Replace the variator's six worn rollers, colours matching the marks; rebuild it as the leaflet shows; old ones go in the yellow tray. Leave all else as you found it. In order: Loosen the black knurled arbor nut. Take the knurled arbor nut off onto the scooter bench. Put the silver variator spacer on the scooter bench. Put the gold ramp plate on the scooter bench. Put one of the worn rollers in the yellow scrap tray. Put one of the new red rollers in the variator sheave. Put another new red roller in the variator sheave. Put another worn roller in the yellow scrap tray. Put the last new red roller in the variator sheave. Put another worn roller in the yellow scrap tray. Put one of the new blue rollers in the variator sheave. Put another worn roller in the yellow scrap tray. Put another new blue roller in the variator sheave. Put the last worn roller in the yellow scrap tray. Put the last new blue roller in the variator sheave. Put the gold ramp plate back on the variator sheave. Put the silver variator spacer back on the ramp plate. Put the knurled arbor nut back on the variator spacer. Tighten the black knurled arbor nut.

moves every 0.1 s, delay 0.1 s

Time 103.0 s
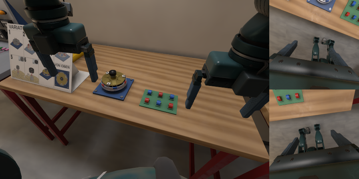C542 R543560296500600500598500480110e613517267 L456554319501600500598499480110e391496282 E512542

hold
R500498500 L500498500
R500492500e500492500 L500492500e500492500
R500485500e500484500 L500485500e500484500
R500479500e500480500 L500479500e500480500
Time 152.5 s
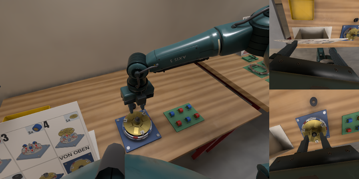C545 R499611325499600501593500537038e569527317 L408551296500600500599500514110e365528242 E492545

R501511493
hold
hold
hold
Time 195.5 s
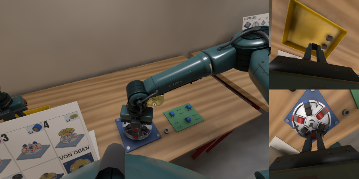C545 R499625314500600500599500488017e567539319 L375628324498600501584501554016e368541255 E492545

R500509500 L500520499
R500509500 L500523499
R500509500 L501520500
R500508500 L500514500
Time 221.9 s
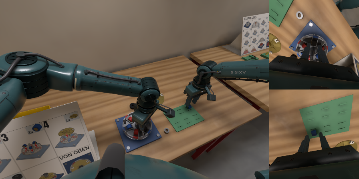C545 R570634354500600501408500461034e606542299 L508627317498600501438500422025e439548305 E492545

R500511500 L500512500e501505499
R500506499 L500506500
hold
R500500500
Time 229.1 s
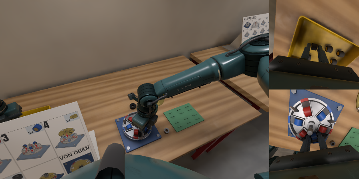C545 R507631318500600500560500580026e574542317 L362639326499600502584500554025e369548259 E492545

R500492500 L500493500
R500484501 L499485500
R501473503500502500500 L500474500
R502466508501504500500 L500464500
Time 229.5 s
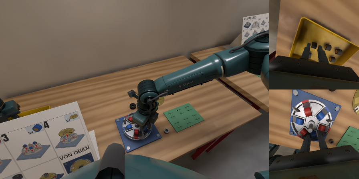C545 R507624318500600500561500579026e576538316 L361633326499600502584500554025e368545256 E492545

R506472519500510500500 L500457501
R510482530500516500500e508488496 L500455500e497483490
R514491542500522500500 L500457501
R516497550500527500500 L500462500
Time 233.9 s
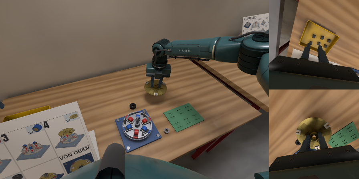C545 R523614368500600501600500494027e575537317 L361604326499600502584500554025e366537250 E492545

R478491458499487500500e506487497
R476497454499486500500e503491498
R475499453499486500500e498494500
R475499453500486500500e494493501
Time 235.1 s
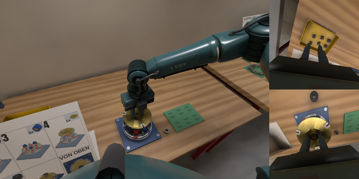C545 R499614324500600500592500539027e570532318 L361604326499600502584500554025e366537250 E492545

hold
hold
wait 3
R501501500500501503500
R502502499499501505500
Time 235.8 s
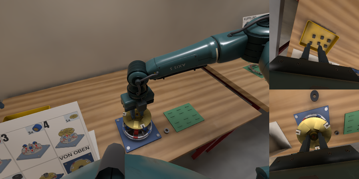C545 R499614324500600500592500539027e571533317 L361604326499600502584500554025e366537250 E492545

R502504499499501504500
R501505499499500503500
R500507499
R500507500
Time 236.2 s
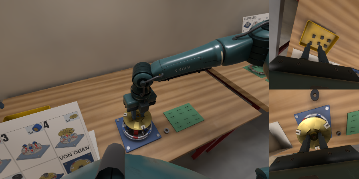C545 R500616323494600499592506538027e574534317 L361604326499600502584500554025e366537250 E492545

hold
R500500500
hold
hold
R501502500
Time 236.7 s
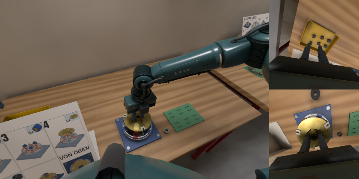C545 R500618323494600499592506538027e573536317 L361604326499600502584500554025e366537250 E492545

R502504501
R503506501
R502506501
R501506501502501496500
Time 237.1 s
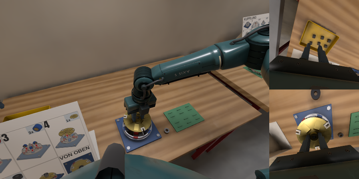C545 R500620323493600498592507538027e574537317 L361604326499600502584500554025e366537250 E492545

R500506500503501493500
R500508500502500495500
R500510500
R500510500
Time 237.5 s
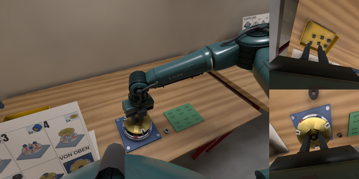C545 R500624323500600501593500538027e569537318 L361604326499600502584500554025e366537250 E492545

R500509500
hold
R500501500
hold
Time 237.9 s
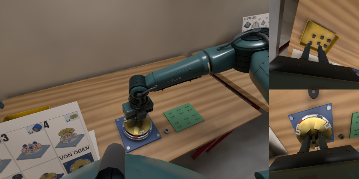C545 R500627323500600501593500538027e568540318 L361604326499600502584500554025e366537250 E492545

hold
R500501500500500500510
R500501500500500500509
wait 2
R500496500
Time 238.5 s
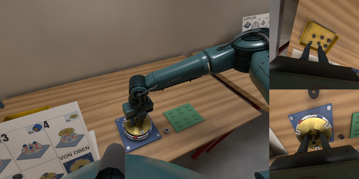C545 R500627323500600501593500538036e568540319 L361604326499600502584500554025e366537250 E492545

R500488500
R500477500e504483498
R500467500 Le500500501
R504468500
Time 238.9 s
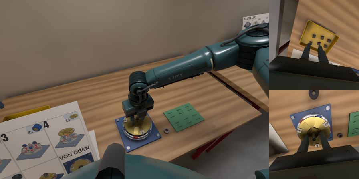C545 R500621323500600501593500538036e569535318 L361604326499600502584500554025e366536250 E492545

R511477499
R524488497
R537495497
R546501496
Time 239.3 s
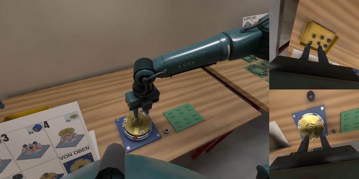C545 R508611323500600501593500538036e581529314 L361604326499600502584500554025e366537250 E492545

R550503495499499500500
R547510496
R540523496
R528534497
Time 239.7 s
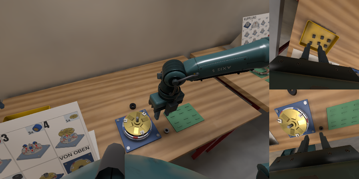C545 R529614321499600501592500539036e599532305 L361604326499600502584500554025e366537250 E492545

R515541499
R505537500e495516505
R501527499e492510506
R500515500
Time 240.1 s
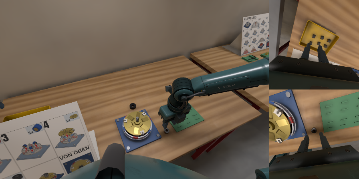C545 R535630321500600500592500539036e599539305 L361604326499600502584500554025e366537250 E492545

hold
R500501500
hold
hold
hold
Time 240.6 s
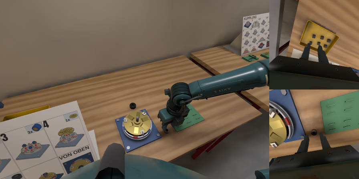C545 R535633321500600501592500539036e598539306 L361604326499600502584500554025e366536250 E492545

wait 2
R500505500
R500511500
R500517499
R500519499e498515501
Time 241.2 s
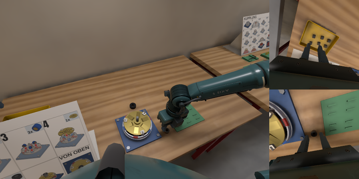C545 R535637320500600501592500539036e597542306 L361604326499600502584500554025e366536250 E492545

R500516500e500517499
R500512500e502513498
R500507500
hold
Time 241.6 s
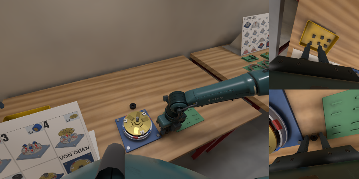C545 R535643320500600500592500538036e597548306 L361604326499600502584500554025e366537250 E492545

hold
hold
R500499500500500501464
hold
hold
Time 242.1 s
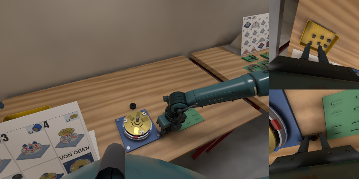C545 R535643320499600501592501539026e598548306 L361604326499600502584500554025e366537250 E492545

hold
hold
hold
R500496500
R500488500
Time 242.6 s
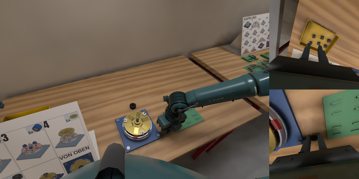C545 R535643320499600501592501539023e598548306 L361604326499600502584500554025e366537250 E492545

R500476501
R500464501
R496455500
R491451501
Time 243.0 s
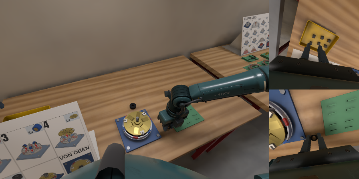C545 R535630320499600501592501539023e601541303 L361604326499600502584500554025e366537250 E492545

R480457502e488479507
R466468503e473482517
R456480505
R451491505
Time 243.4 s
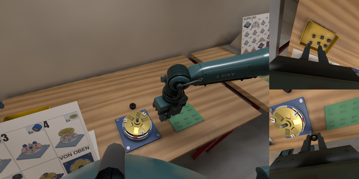C545 R523613321499600501592501539023e591533309 L361604326499600502584500554025e366537250 E492545

R452498504500500500500
R457502504
R468505503
R483510502
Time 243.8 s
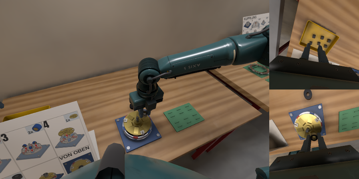C545 R503612323500600500592500539023e574534317 L361604326499600502584500554025e366537250 E492545

R493510501
R498505500
hold
hold
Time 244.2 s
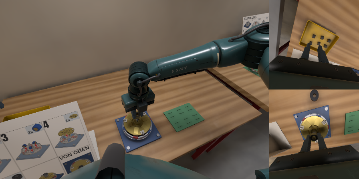C545 R500615323499600500592501539023e572536318 L361604326499600502584500554025e366537250 E492545

hold
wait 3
R501502500499500502500
R501503500498500504500
R501505499498500504500
